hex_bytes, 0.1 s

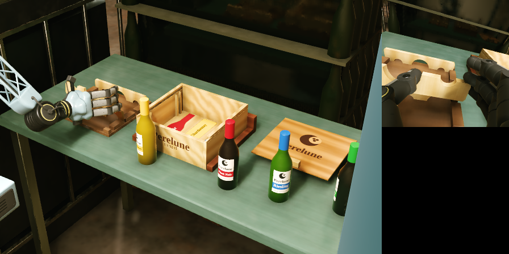R -305 940 1663, 59 18 79, 81 -20 -56, 75, tips 0 -55 176, 30 46 178, 0 43 178, -30 56 178. Base. Camera 1943, 0 54 84, 100 0 0

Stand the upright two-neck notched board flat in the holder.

7D18117A27EE8A08129B0800800800800800800800800800800800800800800800
